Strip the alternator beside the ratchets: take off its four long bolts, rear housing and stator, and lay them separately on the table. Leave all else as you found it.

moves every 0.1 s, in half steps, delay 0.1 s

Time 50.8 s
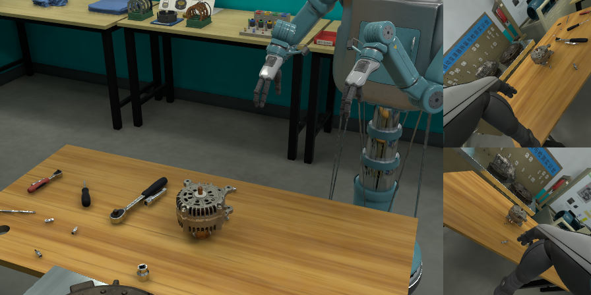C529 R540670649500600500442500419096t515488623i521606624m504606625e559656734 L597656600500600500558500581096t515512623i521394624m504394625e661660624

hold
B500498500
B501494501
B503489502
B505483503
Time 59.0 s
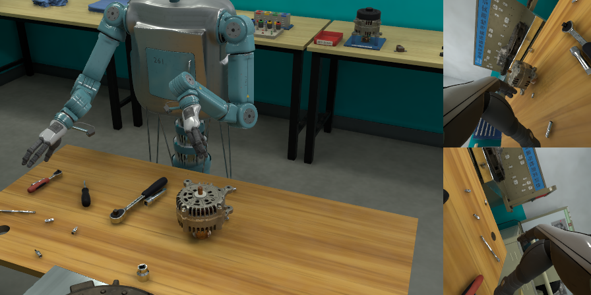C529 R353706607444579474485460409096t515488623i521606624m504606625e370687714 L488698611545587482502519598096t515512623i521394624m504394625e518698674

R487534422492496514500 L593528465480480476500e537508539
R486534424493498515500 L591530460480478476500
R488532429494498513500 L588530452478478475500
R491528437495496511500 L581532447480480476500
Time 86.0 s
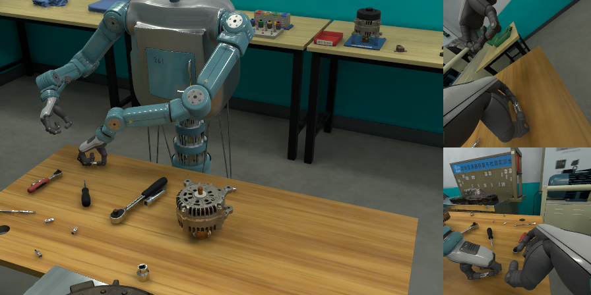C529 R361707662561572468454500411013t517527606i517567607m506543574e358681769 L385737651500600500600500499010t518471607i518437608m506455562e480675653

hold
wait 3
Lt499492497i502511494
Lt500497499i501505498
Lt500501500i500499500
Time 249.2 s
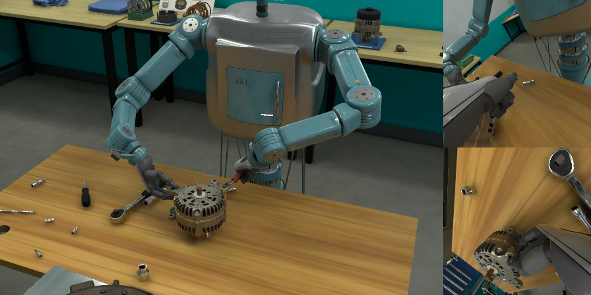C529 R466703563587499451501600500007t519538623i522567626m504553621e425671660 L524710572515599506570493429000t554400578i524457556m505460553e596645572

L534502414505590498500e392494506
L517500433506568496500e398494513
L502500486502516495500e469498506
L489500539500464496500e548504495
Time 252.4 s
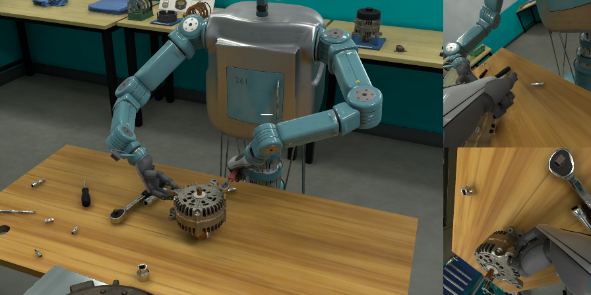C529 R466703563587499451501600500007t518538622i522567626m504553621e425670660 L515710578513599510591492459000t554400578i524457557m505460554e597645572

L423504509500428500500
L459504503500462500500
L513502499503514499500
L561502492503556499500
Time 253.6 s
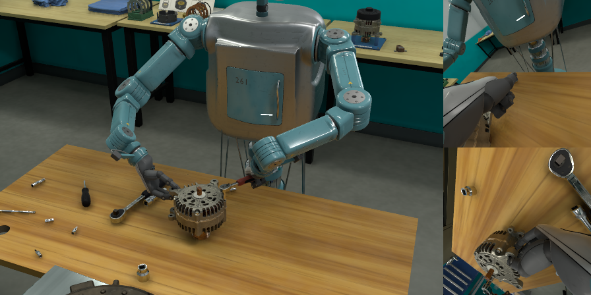C529 R466703563587499451501600500007t518538622i522567626m504553621e425670660 L530710562516599501540494409000t554400578i523457557m505460553e587646572

L501498487503516497500e472492503
L489498539502464496500e551496494
L473500574500426496500e590506495
L454500587500408496500e591510502
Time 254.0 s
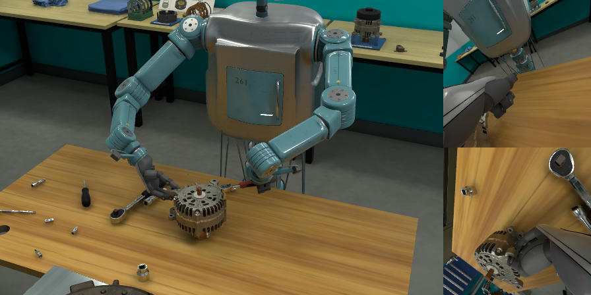C529 R466703563587499451501600500007t518538622i522567626m504553621e425671660 L532710558516599499526495404000t554400578i524457556m505460553e582645572

L435500587501398498500e575508505
L421502574501396498500e547502503
L415502556501404498500e515494500
L413502538500412500500
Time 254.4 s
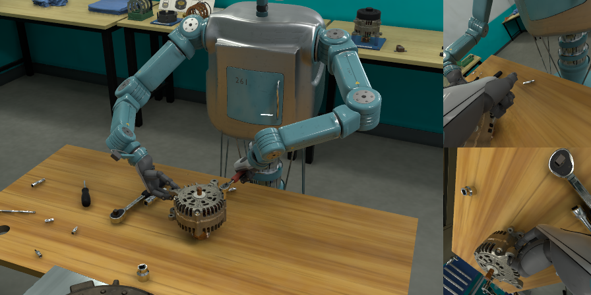C529 R466703563587499451501600500007t518538622i522567626m504553621e425670660 L519710576514599508583493444000t554400578i524457557m505460553e597646573

L416502521500420500500
L423504509500428500500
L462504502500466500500
L521500498503520499500
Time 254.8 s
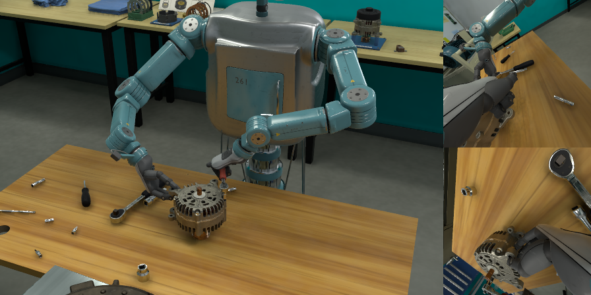C529 R466703563587499450501600500007t518538622i522567626m504553621e425670660 L502710581507599514600493500000t554400578i524457557m505460553e592645572

L565502492503560499500
L578502482503576499500e532498501
L580502468503584499500e517498501
L584500450504596500500e496502500
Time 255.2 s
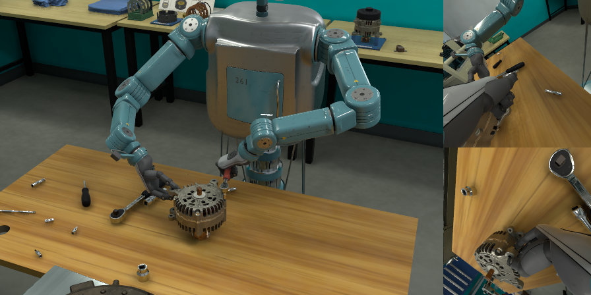C529 R466703563587499450501600500007t519538622i522567626m504553621e425670660 L511710580511599512596493472000t554400578i523457557m505460553e597644572

L583500432505604498500e467506500
L570500417505606498500e433500498
L551500411505602498500e403494500
L532500414505590498500e389492507
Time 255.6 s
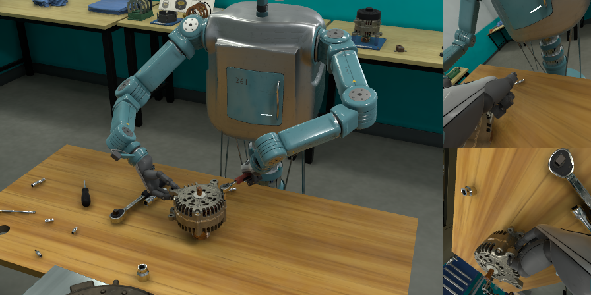C529 R466703563587499451501600500007t518538622i522567626m504553621e425670660 L528710567516599503554494416000t554400578i523457556m505460553e592645572

L516498430506570496500e392494515
L504498462504540495500e430498515
L499498487502516496500e469498510
Le491498505
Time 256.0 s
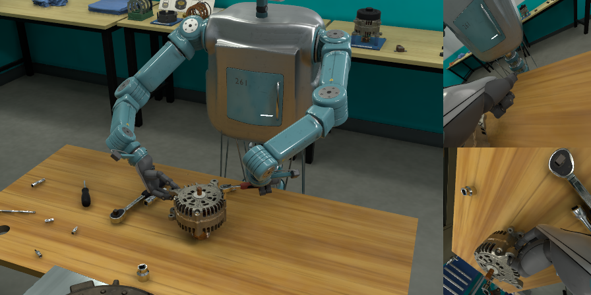C529 R466703563587499451501600500007t518538622i522567626m504553621e425671660 L533710553516599497509496400000t554400578i524457556m505460553e574644573

hold
L496502509503494499500
L493500530501472498500
L485500557501446498500
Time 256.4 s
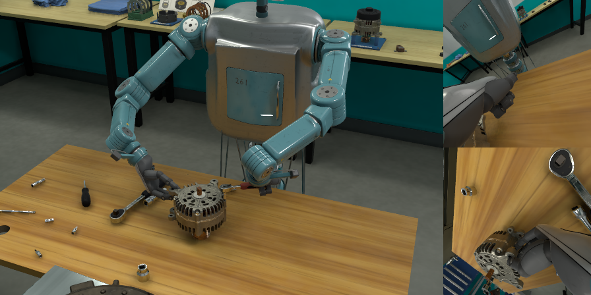C529 R466703563587499451501600500007t518538622i522567626m504553621e425671660 L533710553516599497509495401000t554400578i524457556m505460553e574644573

L470502581501420498500
L451502590501404498500e592504500
L434500584502398496500e566498504
L420500571502398496500e536496503
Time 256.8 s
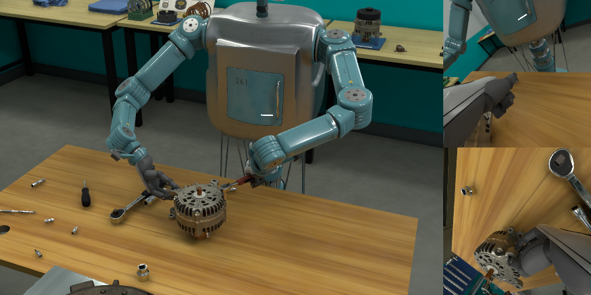C529 R466703563587499451501600500007t518538622i522567626m504553621e425671660 L527710568516599503558493419000t554400578i524457556m505460553e593645572

L414502554501404498500e507490499
L416504535500414500500e486484496
L420504521500424500500e468482494
L426504508500430500500
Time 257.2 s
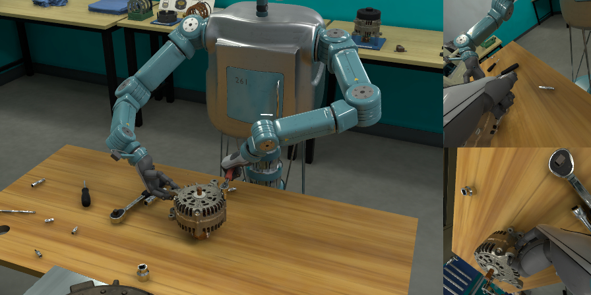C529 R466703563587499451501600500007t518538622i522567626m504553621e425670660 L510710580511599512596492475000t554400578i524457557m505460553e596642572

L462502502502466501500
L518502499503518499500
L562502493503558499500
L579502481503578499500e541526507
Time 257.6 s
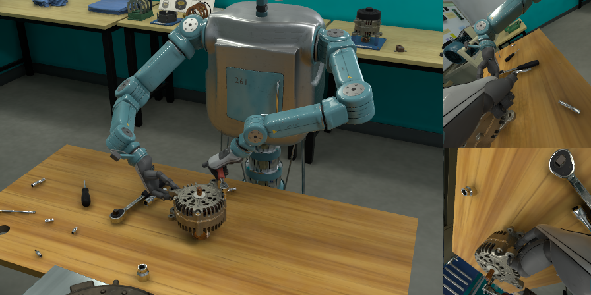C529 R466703563587499450501600500007t518538622i522567626m504553621e425670660 L503710582508599514600493498000t554400578i524457557m505460553e592641571

L583502467503586499500e526530510
L587500449505596498500e499520506
L583500432505604498500e467506500
L570500417507606499500e433498498
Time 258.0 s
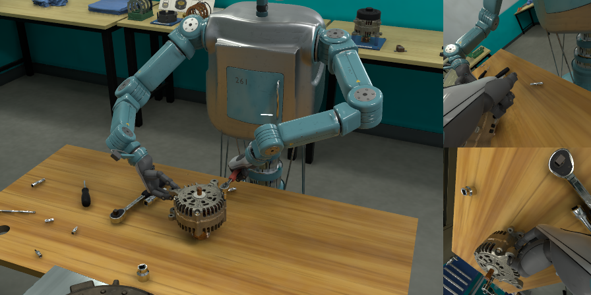C529 R466703563587499451501600500007t518538622i522567626m504553621e425670660 L520710575514599508581493442000t554400578i524457557m505460553e597645573

L552500409505602498500e405492501
L531502415505588498500e391492508
L515502437503564497500e405494512
L500500489502512496500e480498504
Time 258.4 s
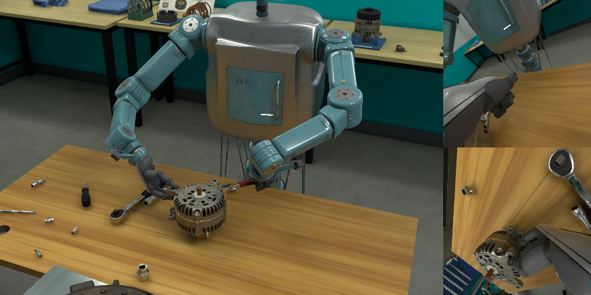C529 R466703563587499451501600500007t518538622i522567626m504553621e425670660 L532710558516599499525495403000t554400578i524457556m505460553e581644572

L487502543500460496500e554502496
L469502578500422496500e591510497
L451500590502404496500e591510502
L434502584501398498500e571504503
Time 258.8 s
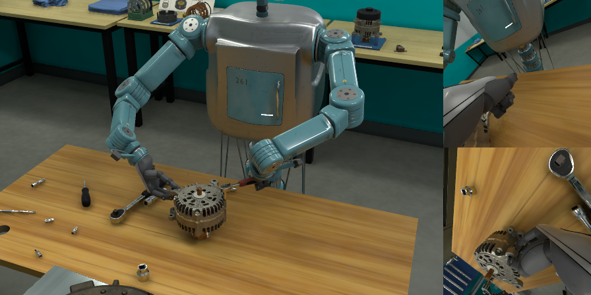C529 R466703563587500451501600500007t518538622i522567626m504553621e425670660 L530710563516599500542493409000t554400578i524457556m505460553e588645572

L420504571501398498500e540498503
L417504553501406498500e511492500
L416504535501414498500e486488496
L418506520500422500500e469488495
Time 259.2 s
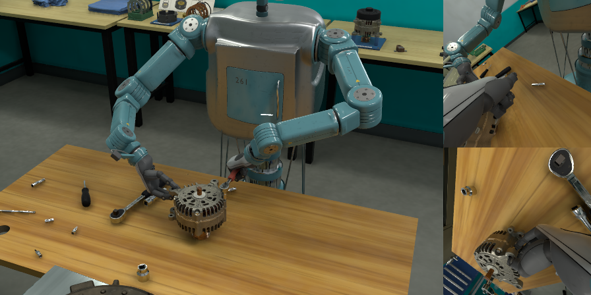C529 R466703563587499451501600500007t518538622i522567626m504553621e425670660 L514710579513599510591492460000t554400578i524457556m505460553e597644572

L426506508500430500500e462492496
L463504503501466498500e478494499
L518502499503518499500e511496500
L561504492503558499500e534502502
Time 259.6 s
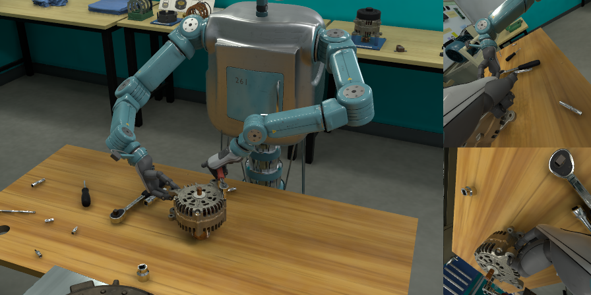C529 R466703563587499450501600500007t518538622i522567626m504553621e425670660 L500710582507599514600493504000t554400578i524457556m505460553e591642571

L579502481503578499500e539520506
L583502467503586499500e525530509
L587502449505596498500
L584502430505604498500
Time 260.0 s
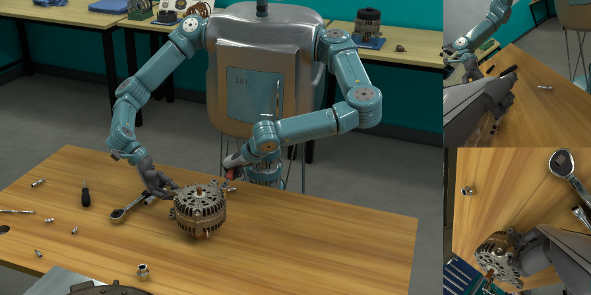C529 R466703563587499451501600500007t518538622i522567626m504553621e425670660 L515710578512599510590493457000t554400578i524457556m505460553e598645573

L570502417505606498500
L552502409505602498500
L531502415505588498500
L515500437503564497500
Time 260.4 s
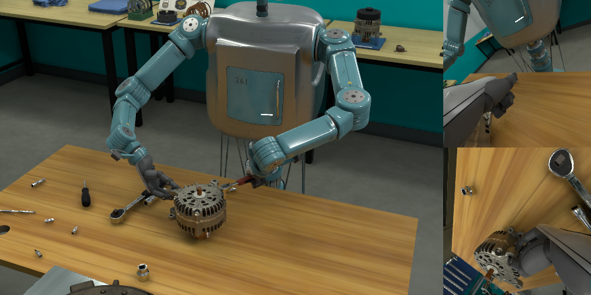C529 R466703563587499451501600500007t518538622i522567626m504553621e425670660 L530710562516599501539494408000t554400578i524457556m505460553e587646572

L500500489502512496500e481492503
L487502543500460496500e555496494
L471500579500422496500
L451500590502404496500
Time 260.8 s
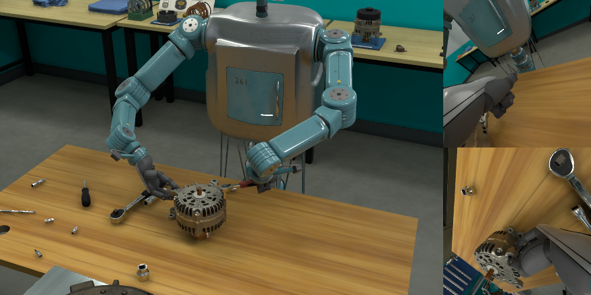C529 R466703563587499451501600500007t518538622i522567626m504553621e425671660 L532710558516599499527494404000t554400578i524457556m505460553e583645572

L434502584501398498500
L421502570501398498500e540500503
L414504554501404498500e512490499
L412504535501410498500
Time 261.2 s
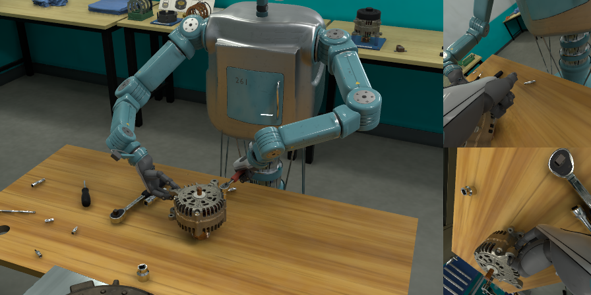C529 R466703563587499451501600500007t518538622i522567626m504553621e425670660 L519710576514599508583493445000t554400578i524457557m505460553e597646573

L418504520500420500500
L426504508500430500500
L469506501500472500500
L525504498501524498500
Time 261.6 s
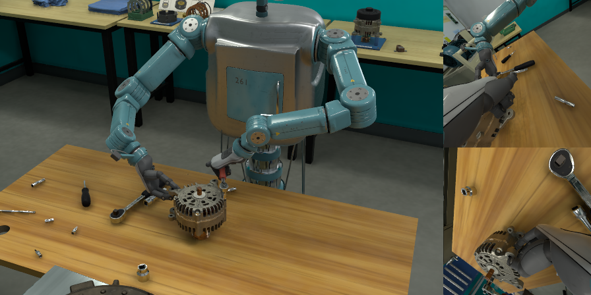C529 R466703563587499450501600500007t518538622i522567626m504553621e425670660 L501710581507599514600493501000t554400578i523457557m505460553e592644572

L568502491503562499500
L579502481503578499500
L581504466503586499500e520524509
L585502448505596498500
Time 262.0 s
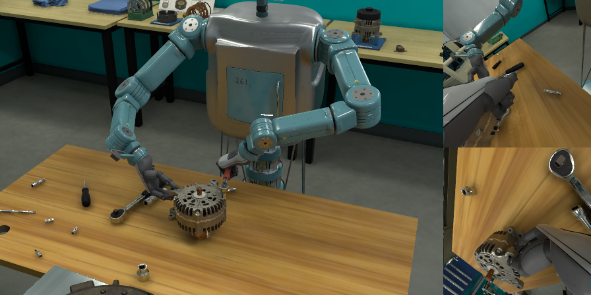C529 R466703563587499450501600500007t518538622i522567626m504553621e425670660 L511710580511599511595493470000t554400578i523457557m505460554e597645572

L584502430505604498500
L569500415505606498500
L550500408505602498500
L531500415505588498500
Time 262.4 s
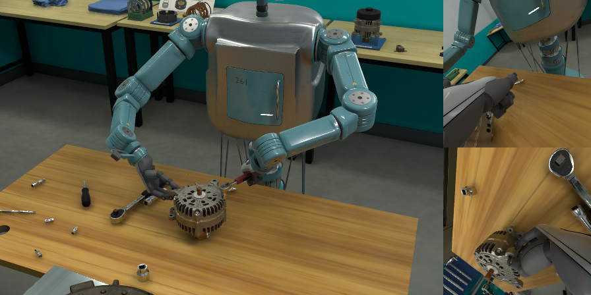C529 R466703563587499451501600500007t518538622i522567626m504553621e425670660 L528710566516599503553494415000t554400578i523457556m505460553e592647573

L514500445503558497500
L498500499502504496500e489492500
L488500547500456496500e560500494
L470500576500422496500e591508497
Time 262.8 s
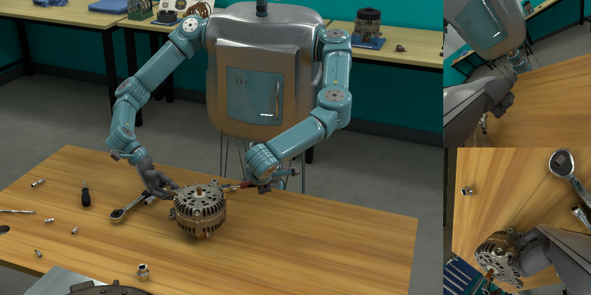C529 R466703563587499451501600500007t518538622i522567626m504553621e425671660 L532710556515599498518495402000t554400578i524457556m505460553e579646573

L449500589502404496500e589512503
L431500585501396498500e568508504
L418502571501398498500e540502505
L415502552501406498500e509496500
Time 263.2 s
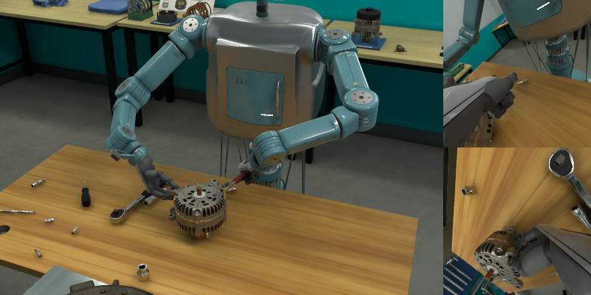C529 R466703563587499451501600500007t518538622i522567626m504553621e425671660 L523710573515599506573493433000t554400578i524457557m505460553e596647573

L413502533501412498500
L419504519500422500500
L429502507500434500500
L475504502500478500500
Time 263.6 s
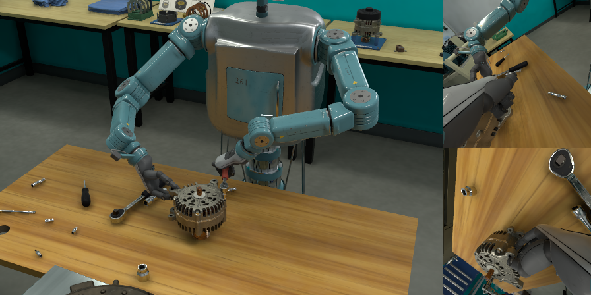C529 R466703563587499451501600500007t518538622i522567626m504553621e425671660 L505710581509599514599492491000t554400578i524457557m505460553e594646572

L528504497500528500500
L568500491503564499500
L582502480503580499500
L584502463503590499500
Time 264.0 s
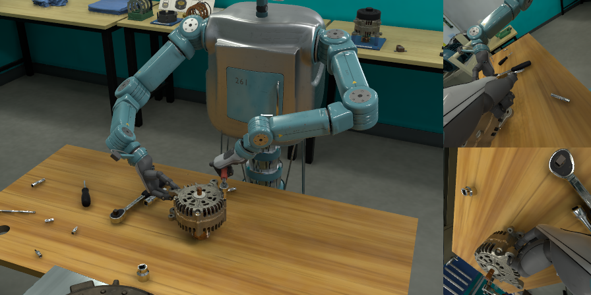C529 R466703563587499450501600500007t519538622i522567626m504553621e425671660 L508710581509599513598493482000t554400578i523457557m505460553e596646572

L586498445505600498500
L581500427505606498500e455494497
L565500413505606498500e422490498
L545500409505600498500e397482500
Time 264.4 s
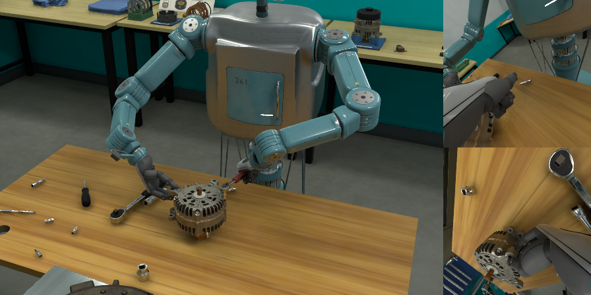C529 R466703563587499451501600500007t518538622i522567626m504553621e425670660 L525710570515599505565494424000t554400578i523457557m505460553e595647573

L526500417505586498500e387482508
L513498438503562497500e404488514
L503498469502532496500e443496514
L499498493502510496500e477498507
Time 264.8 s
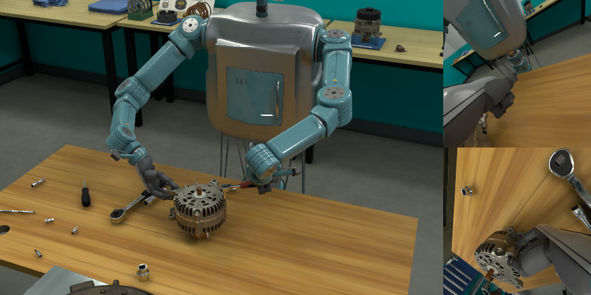C529 R466703563587499451501600500007t518538622i522567626m504553621e425671660 L533710554515599497511495401000t554400578i523457556m505460553e575644573

hold
hold
L494502528501474498500
L486502555499446497500
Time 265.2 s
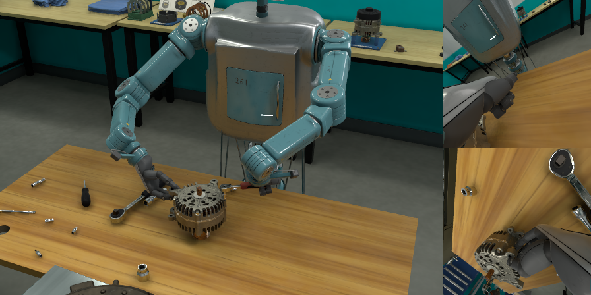C529 R466703563587499450501600500007t518538622i522567626m504553621e425671660 L533710553516599497508496400000t554400578i524457556m505460553e573644574

L474500578499422497500
L454500589501406498500e592506500
L435502587501398498500e572498502
L419502573501396498500
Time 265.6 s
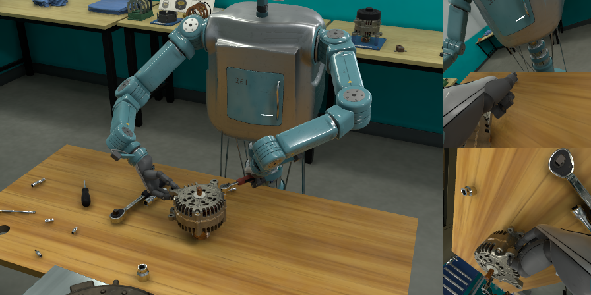C529 R466703563587499451501600500007t518538622i522567626m504553621e425670660 L527710568516599503556493417000t554400578i524457556m505460553e592645572

L414502554501404498500
L417502537501414498500
L420504521500422500500
L425504510500430500500
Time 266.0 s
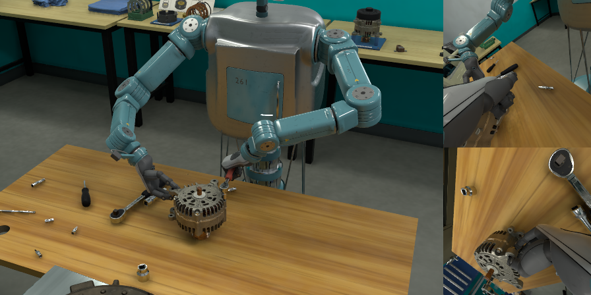C529 R466703563587499451501600500007t518538622i522567626m504553621e425671660 L510710580511599512596492473000t554400578i524457557m505460553e596643572

Le475490497
L513502499501514498500
L559502491501556498500
L578500482503576499500e542522508
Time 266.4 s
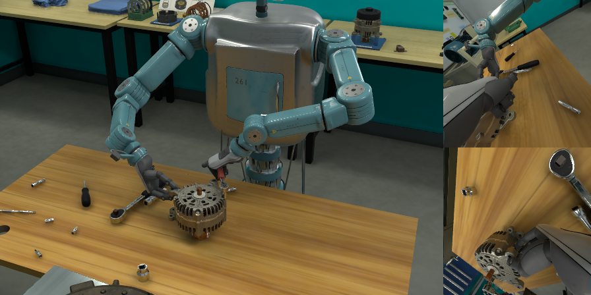C529 R466703563587499450501600500007t519538622i522567626m504553621e425671660 L502710582508599514600492498000t554400578i524457557m505460553e592641571

L581500471504584500500e528532510
L585502453504594500500e504522506
L583502432504604500500e471506500
L572500418505606498500e435496497
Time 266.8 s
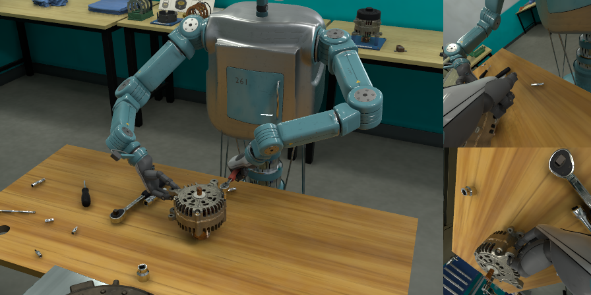C529 R466703563587499451501600500007t518538622i522567626m504553621e425670660 L519710576514599508582493444000t554400578i523457557m505460553e598646573

L554500408505604498500e405494501
L534500414505590498500e392492506
L517498433506568496500e398492511
L501500483502518496500e472498505
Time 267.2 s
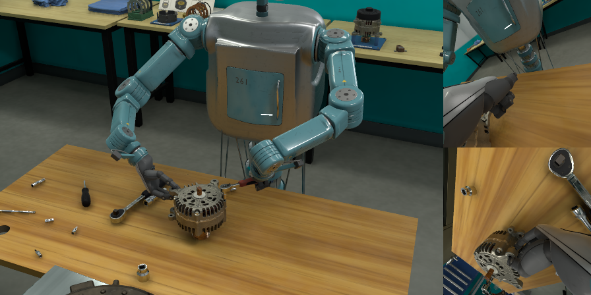C529 R466703563587499451501600500007t518538622i522567626m504553621e425670660 L532710558515599499526495404000t554400578i524457556m505460553e582645572

L487500538500464496500e549502498
L473500575500426496500e589506496
L454500589502406496500e591508502
L435502587501398498500e573506504
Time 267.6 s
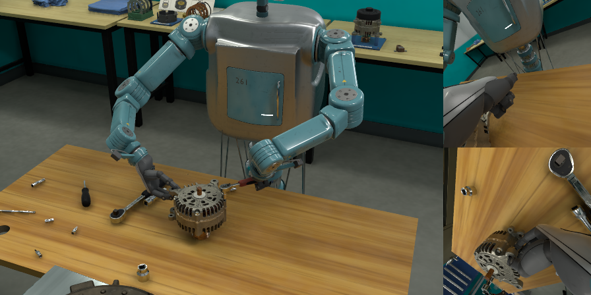C529 R466703563587500451501600500007t518538622i522567626m504553621e425671660 L530710563516599501540494409000t554400578i524457556m505460553e587645572

L419502573501396498500e544500504
L414502554501404498500e513494499
L416502535501414498500
L420504521500422500500
